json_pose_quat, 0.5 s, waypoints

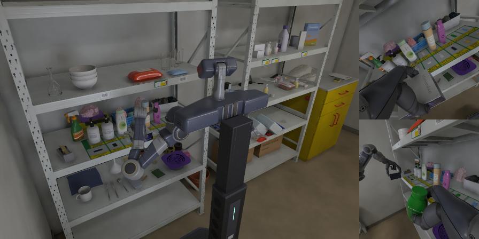R 366 -149 162, -33 64 -70, 75 63 22, 29, tips 16 26 124, 23 70 125, 6 69 125, -10 43 56, -22 42 51. L 378 283 161, 0 -18 -98, -100 0 0, 76, tips 15 -2 124, 24 -94 125, 6 -93 126, -10 -42 60, -22 -40 55. Base. Camera -828 788 942, 74 -48 -47, -54 -84 0
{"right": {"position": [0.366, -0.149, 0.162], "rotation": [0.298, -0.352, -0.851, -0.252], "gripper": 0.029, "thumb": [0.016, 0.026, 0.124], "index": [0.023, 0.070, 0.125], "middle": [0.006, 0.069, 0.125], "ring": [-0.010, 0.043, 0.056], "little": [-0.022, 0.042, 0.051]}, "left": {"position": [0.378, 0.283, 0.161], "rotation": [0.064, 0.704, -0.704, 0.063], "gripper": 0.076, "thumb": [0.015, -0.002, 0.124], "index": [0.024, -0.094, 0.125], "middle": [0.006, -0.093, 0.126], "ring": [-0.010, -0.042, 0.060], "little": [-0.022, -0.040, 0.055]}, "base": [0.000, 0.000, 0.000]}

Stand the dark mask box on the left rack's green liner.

{"right": {"position": [0.366, -0.150, 0.162], "rotation": [0.299, -0.352, -0.850, -0.253], "gripper": 0.014, "thumb": [0.018, 0.050, 0.116], "index": [0.022, 0.056, 0.121], "middle": [0.006, 0.059, 0.122], "little": [-0.021, 0.042, 0.051]}, "left": {"position": [0.378, 0.282, 0.162], "rotation": [0.063, 0.704, -0.705, 0.062], "gripper": 0.061, "thumb": [0.015, -0.007, 0.125], "index": [0.024, -0.090, 0.126], "middle": [0.006, -0.090, 0.125], "little": [-0.021, -0.041, 0.054]}, "base": [-0.001, 0.073, 0.002]}
